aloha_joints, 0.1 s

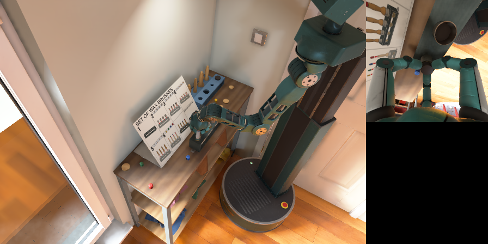R joints 22 14 110 -27 -93 -144, 435 -197 98, 0 -1 -100, -40 92 0, 23, tips 0 -20 136, 17 10 136, -17 10 137. Torso joints 731. Base. Camera 915 521 1233, -30 -56 -77, -89 46 1
[0.379, 0.241, 1.918, -0.474, -1.615, -2.520, 0.16, 0.000, -0.020, 0.136, 0.017, 0.010, 0.136, -0.017, 0.010, 0.137, 0.731, 0.000, 0.000, 0.000]

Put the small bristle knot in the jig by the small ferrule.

[0.379, 0.241, 1.918, -0.474, -1.615, -2.520, 0.18, 0.000, -0.021, 0.135, 0.019, 0.011, 0.135, -0.019, 0.011, 0.136, 0.731, 0.000, 0.000, 0.000]
